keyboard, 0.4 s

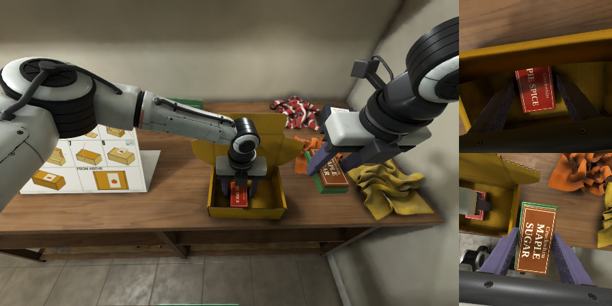R 218 321 233, 0 98 21, 100 0 1, 56. L 30 518 277, 0 100 0, 100 0 -2, 72. Base. Head 0 49. Camera 535, 0 75 66, 100 0 0

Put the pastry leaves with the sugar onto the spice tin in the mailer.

R> x12 L> a2 r49 s3
